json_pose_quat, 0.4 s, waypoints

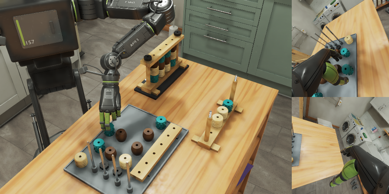R 580 -180 341, 0 0 -100, 100 0 0, 96, tips 15 -12 123, 21 106 124, 4 106 125, -13 107 122, -28 104 102. L 454 163 83, 0 -1 -100, -92 38 0, 66, tips 15 -6 125, 24 -87 126, 6 -87 125, -10 -40 66, -22 -40 59. Base. Camera 1302 27 938, -71 24 -66, 34 94 -2
{"right": {"position": [0.580, -0.180, 0.341], "rotation": [0.001, -0.707, -0.707, 0.001], "gripper": 0.096, "thumb": [0.015, -0.012, 0.123], "index": [0.021, 0.106, 0.124], "middle": [0.004, 0.106, 0.125], "ring": [-0.013, 0.107, 0.122], "little": [-0.028, 0.104, 0.102]}, "left": {"position": [0.454, 0.163, 0.083], "rotation": [0.001, 0.556, -0.831, 0.003], "gripper": 0.066, "thumb": [0.015, -0.006, 0.125], "index": [0.024, -0.087, 0.126], "middle": [0.006, -0.087, 0.125], "ring": [-0.010, -0.040, 0.066], "little": [-0.022, -0.040, 0.059]}, "base": [0.000, 0.000, 0.000]}

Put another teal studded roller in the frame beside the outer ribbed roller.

{"right": {"position": [0.580, -0.179, 0.341]}, "left": {"position": [0.454, 0.163, 0.060], "gripper": 0.053, "thumb": [0.015, -0.013, 0.125], "index": [0.024, -0.080, 0.126], "middle": [0.006, -0.079, 0.125], "ring": [-0.010, -0.040, 0.065]}}
